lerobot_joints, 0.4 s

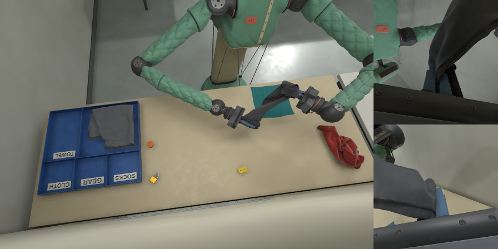R joints 54 63 -67 121 -161 3 -127, 758 -157 290, 61 79 -4, 80 -61 0, 4. L joints 79 38 -75 100 -11 75 -90, 654 -14 452, -71 -70 -1, 69 -70 16, 4. Torso joints 718. Base. Camera 1086 -522 1237, -37 3 -93, 13 99 -2
{"right_j1.pos": 54.4, "right_j2.pos": 62.7, "right_j3.pos": -67.3, "right_j4.pos": 120.6, "right_j5.pos": -161.3, "right_j6.pos": 2.6, "right_j7.pos": -127.1, "right_grip.pos": 4, "left_j1.pos": 78.7, "left_j2.pos": 37.6, "left_j3.pos": -75.4, "left_j4.pos": 99.6, "left_j5.pos": -10.6, "left_j6.pos": 75.5, "left_j7.pos": -90.1, "left_grip.pos": 4, "t1.pos": 718.1, "forward.pos": 0.0, "left.pos": 0.0, "turn_left.pos": 0.0}

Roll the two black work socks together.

{"right_j1.pos": 54.4, "right_j2.pos": 62.7, "right_j3.pos": -67.3, "right_j4.pos": 120.6, "right_j5.pos": -161.3, "right_j6.pos": 2.6, "right_j7.pos": -127.1, "right_grip.pos": 0, "left_j1.pos": 74.5, "left_j2.pos": 41.3, "left_j3.pos": -76.5, "left_j4.pos": 101.2, "left_j5.pos": -13.1, "left_j6.pos": 73.3, "left_j7.pos": -94.6, "left_grip.pos": 0, "t1.pos": 717.8, "forward.pos": 0.0, "left.pos": 0.0, "turn_left.pos": 0.0}
